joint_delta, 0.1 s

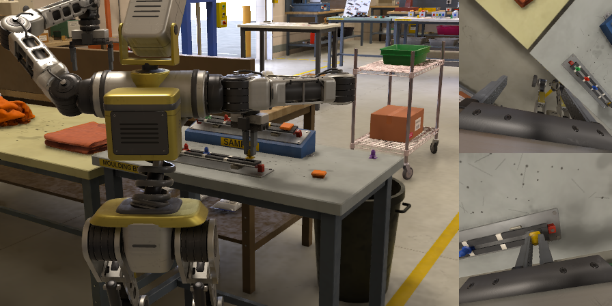R joints 86 73 -90 138 -93 89 -84, 295 -246 67, 0 0 -100, -50 -87 0, 13. L joints 135 46 -113 84 -61 104 -144, 449 275 313, 0 0 -100, 0 -100 0, 110. Torso joints 398. Base. Camera -1485 -315 569, 96 7 -27, 7 -100 -2

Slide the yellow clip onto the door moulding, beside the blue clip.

R492499496499490494495487 B500500500
